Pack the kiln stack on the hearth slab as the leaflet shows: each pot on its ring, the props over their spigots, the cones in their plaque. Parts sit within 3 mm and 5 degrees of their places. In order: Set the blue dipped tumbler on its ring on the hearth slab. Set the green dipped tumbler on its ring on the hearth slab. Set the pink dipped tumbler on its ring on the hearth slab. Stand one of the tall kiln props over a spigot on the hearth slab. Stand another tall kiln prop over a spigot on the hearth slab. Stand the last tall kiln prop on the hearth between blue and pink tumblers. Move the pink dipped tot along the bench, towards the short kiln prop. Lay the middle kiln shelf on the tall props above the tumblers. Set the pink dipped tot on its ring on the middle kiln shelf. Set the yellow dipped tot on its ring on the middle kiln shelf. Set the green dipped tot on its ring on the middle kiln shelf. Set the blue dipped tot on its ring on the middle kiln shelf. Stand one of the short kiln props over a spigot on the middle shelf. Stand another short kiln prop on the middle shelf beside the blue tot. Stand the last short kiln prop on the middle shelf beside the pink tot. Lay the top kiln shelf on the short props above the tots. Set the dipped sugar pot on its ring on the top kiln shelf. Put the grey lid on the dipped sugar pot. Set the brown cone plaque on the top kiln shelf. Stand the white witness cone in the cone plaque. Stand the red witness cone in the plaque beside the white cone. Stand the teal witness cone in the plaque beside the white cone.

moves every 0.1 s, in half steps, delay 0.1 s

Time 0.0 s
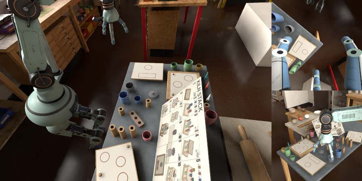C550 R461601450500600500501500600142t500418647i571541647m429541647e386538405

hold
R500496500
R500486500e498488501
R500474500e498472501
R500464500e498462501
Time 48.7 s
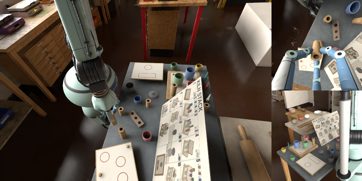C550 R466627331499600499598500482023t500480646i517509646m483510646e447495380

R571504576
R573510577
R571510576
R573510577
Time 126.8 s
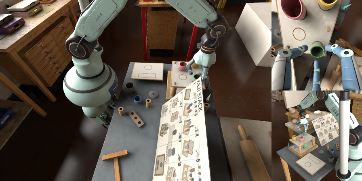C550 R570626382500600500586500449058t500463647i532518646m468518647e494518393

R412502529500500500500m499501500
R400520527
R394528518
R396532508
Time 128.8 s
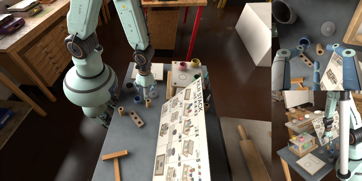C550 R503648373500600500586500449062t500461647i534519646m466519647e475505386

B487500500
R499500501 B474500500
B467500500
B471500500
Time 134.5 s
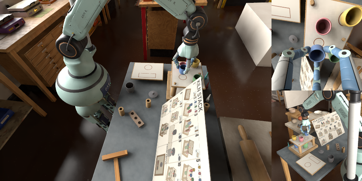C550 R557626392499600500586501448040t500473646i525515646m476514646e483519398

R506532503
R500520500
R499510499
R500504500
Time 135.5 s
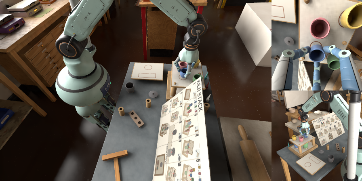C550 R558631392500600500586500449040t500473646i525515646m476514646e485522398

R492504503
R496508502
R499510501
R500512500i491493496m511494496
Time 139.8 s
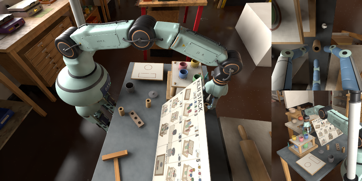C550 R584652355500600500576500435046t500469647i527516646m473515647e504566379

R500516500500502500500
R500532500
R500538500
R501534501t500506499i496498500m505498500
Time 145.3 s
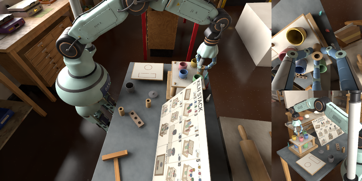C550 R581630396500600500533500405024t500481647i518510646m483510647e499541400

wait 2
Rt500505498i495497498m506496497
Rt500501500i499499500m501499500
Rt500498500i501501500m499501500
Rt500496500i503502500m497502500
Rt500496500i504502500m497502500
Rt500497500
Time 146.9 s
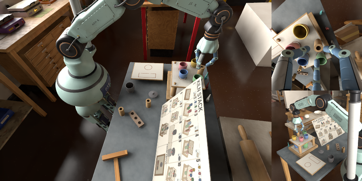C550 R576620394500600500533500405045t500470647i526515647m474516647e493531399

R406502466
R400514463
R400518463
R401524462
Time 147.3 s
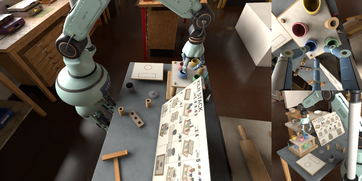C550 R555622386501600500533500405045t500469647i526515647m473516647e480517396

R403530463
R406538466
R406542466
R410546467
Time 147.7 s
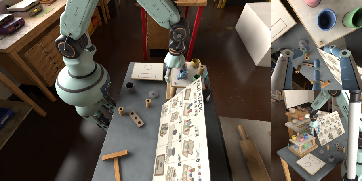C550 R534630378501600500533500405045t500469647i526515647m473516647e471510393

R410550467
R414552468
R420554471
R429552474
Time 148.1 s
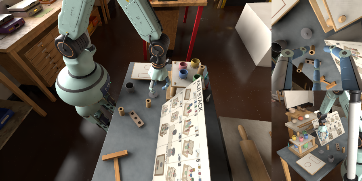C550 R515642371500600500533500405045t500469647i526515647m473516647e468508388

R444544477501500501500
R466536487
R481528493
R491520497
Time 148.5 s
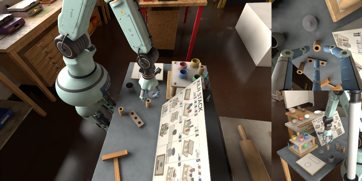C550 R506651368500600501533501405045t500469647i526515647m473516647e470511384

R499510499
R500504500
hold
hold
R503516500
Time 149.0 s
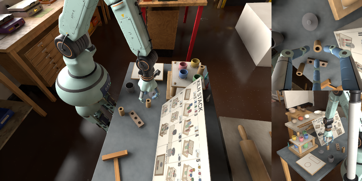C550 R506652368500600501533501405045t500469647i526515647m473516647e471512383

R503532497
R503540497497500500500
R501536499t500506500i496498500m505497500
R500528500
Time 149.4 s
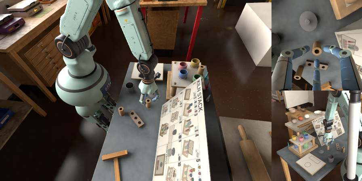C550 R506659367500600500533500405045t500470647i526515647m473516647e476517381

R500518500t500506500i496498500m505497500
Rt500506500i496497500m505497500
R500502500t500506500i496497500m505497500
Rt500506500i496497500m505497500
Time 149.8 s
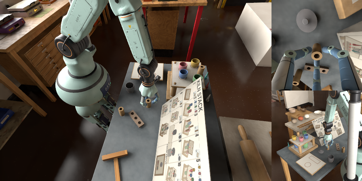C550 R506662367500600499533500405031t500478647i521512647m480512647e478519381

Rt500506500i496498500m505497500
Rt500500499i495498500m501499499
Rt500504498i496498498m505497497
R500502500t500507496i493496496m509494495
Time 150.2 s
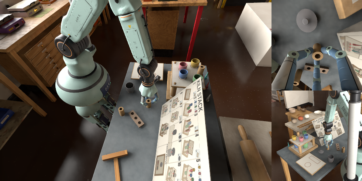C550 R506662367500600499533499405026t500480647i519511647m481511647e478519381

Rt500508497i493496496m510494496
R500498500m509495496
R503480500500498500500
R509460503
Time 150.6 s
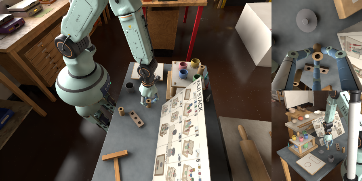C550 R506662367500600499533500406024t500482647i518510646m482510647e477518381

R523442508500494500500
R539432512500490500500
R554422518500486500500
R563418521501484501500
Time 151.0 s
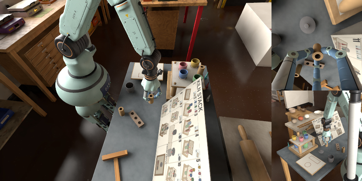C550 R513648369500600499538499408024t500482647i518511646m483511647e470510387

R567416522501482501500i492495496m509494496
R569420524500482500500t500508497i491494496m510494495
R573424525500480500500t500509496i490494495m511493494
R574434523501480499500i489494495m512493494
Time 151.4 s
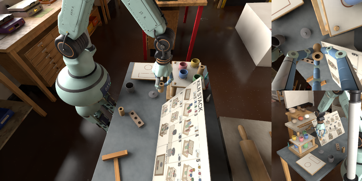C550 R527630374500600499551499414023t500482647i518510646m483510647e467507392

R574456523501480499500
R569482524500482500500m511493495
R546510516500488500500
R521524506
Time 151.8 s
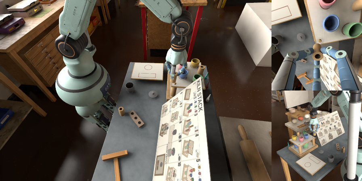C550 R543622380500600499562500422023t500482646i518510646m483510646e473511394

R507522501501498499500t500507497i491495496m510494496
R500512500t500506498i493495497m508495497
hold
hold
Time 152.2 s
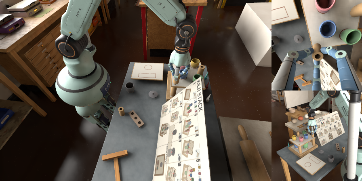C550 R544626380500600500564500423024t500482647i518510646m482510647e475513393

Rt500507497i492496497
hold
R500500500
R499502501
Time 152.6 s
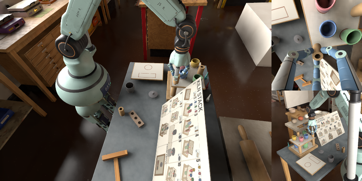C550 R544626380500600500563500423024t500482647i519510646m483510647e475513393

R496504504
hold
hold
R499504499
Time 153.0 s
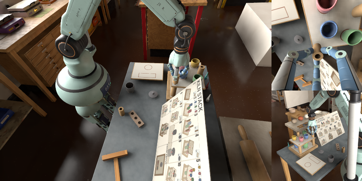C550 R544627381500600500563500423024t500482647i518510646m482510647e475513394

R499510499
R500512500
R500512500
R500512500
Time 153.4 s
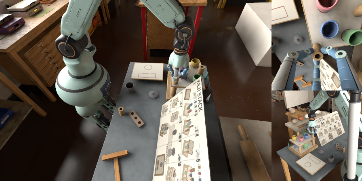C550 R544629380500600500563500423024t500482647i518510646m482510647e476513393

R500510500
R500508500
R500500500t500507497i491495496m510494495
Rt500508497i491494496
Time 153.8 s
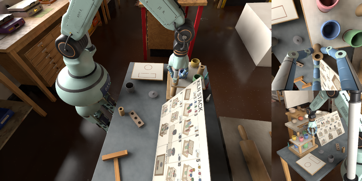C550 R543630381500600500563500423023t500482647i518510646m483510647e476514393

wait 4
Rt500506497i492496496m508496496
Rt500502499i497498499m503498499
Rt500499500i501500500m499500500
Rt500497500i503501500m497501500
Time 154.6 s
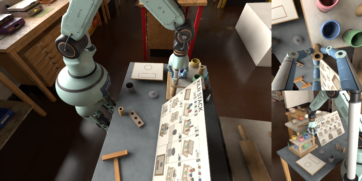C550 R544630380500600500563500423026t500480647i520510647m482511647e476514393

Rt500495500i504503500m496502500
Rt500494500i505503500m496503500
Ri502502500m498502500
Rt500498500i499500500
R500498500t500497500i501501500m498501500
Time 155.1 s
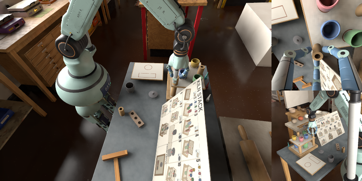C550 R544630380500600500563500423036t500474647i523513646m478513647e476514393

R500484500i501501500
R499466499t500496500i503502500m496502500
R490450488i503502500m496502500
R479446472
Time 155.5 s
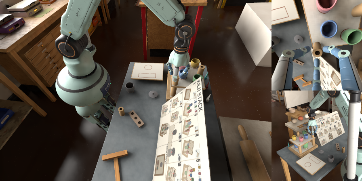C550 R543623379501600500563500423043t500470647i525514646m475515647e473511393

R463472451
R450506433
R446528426
R443540427
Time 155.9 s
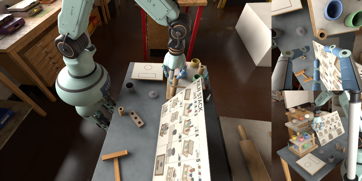C550 R533622366501600500563500423045t500470647i527515647m473516647e467508389

R443546427499500501500
R446546429
R452540438
R459532447
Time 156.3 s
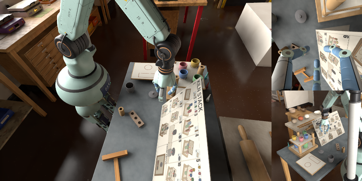C550 R521632351500600500563500423045t500470647i527515647m473516647e466509381

R469524460
R479518472
R488510483
R493506490
